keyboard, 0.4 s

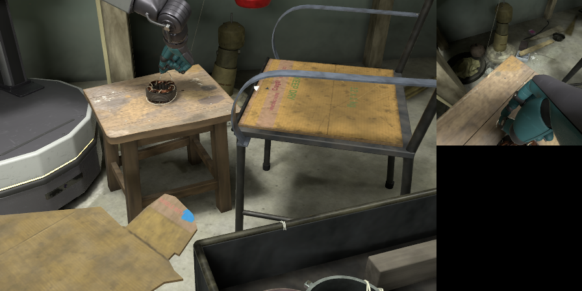R -161 522 1255, -55 83 11, 62 32 72, 0, tips 18 43 120, 21 54 120, 5 29 74, -8 26 70, -17 29 63. Camera 939, 0 53 85, 100 1 0

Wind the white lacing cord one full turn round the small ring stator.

> d2 f11 w2 i3 q4 j6
